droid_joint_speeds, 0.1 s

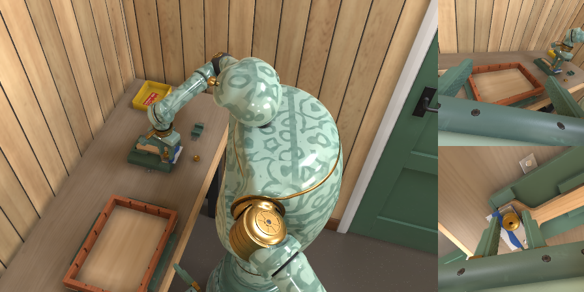R joints 39 60 -60 119 92 -103 -154, 351 -288 918, 0 0 -100, 86 -51 0, 34. L joints -65 41 47 139 -51 45 -97, 272 298 1129, 67 -72 -15, -73 -68 3, 110. Torso joints 419. Base. Camera 102 727 2138, 4 -66 -75, -100 -6 1

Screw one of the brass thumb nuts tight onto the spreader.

[-0.02, 0.01, 0.01, 0.00, -0.01, 0.03, -0.04, 0.69, -0.01, -0.01, 0.00, 0.01, 0.00, 0.00, 0.00, 0.00, 0.000, 0.000, 0.000, 0.00]
